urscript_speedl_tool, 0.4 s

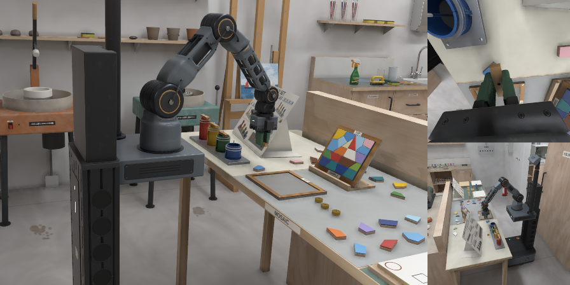R 216 473 1772, 0 100 0, 89 1 46, 15. Base. Camera 1426, 1 27 96, 100 -5 0

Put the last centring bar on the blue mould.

speedl(in_tool([0.201, -0.087, -0.020, 0.01, 0.01, 0.10]), a=5)
rq_move(254)
set_base([0.000, 0.000, 0.000])
